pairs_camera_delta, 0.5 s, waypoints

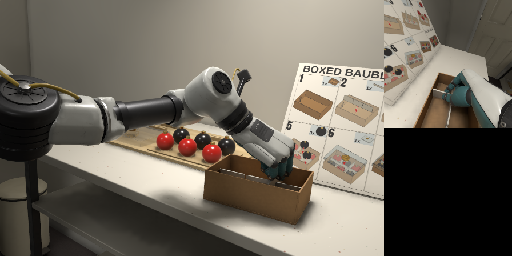R 171 92 715, 22 78 59, 83 16 -53, 0, tips 15 42 125, 16 55 126, 6 44 66, -10 41 59, -22 41 54. Base. Camera 315, 5 -97 -25

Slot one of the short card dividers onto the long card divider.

position x=-1 y=+13 z=+3 grip=+1 thumb thumb_x=+1 thumb_y=+8 thumb_z=-3 index index_x=+1 index_y=-8 index_z=-2 middle middle_x=+0 middle_y=+0 middle_z=+0 ring ring_x=-1 ring_y=+0 ring_z=+0 little little_x=+1 little_y=-1 little_z=+0 | base forward=+0 left=+0 turn_left=+0.0
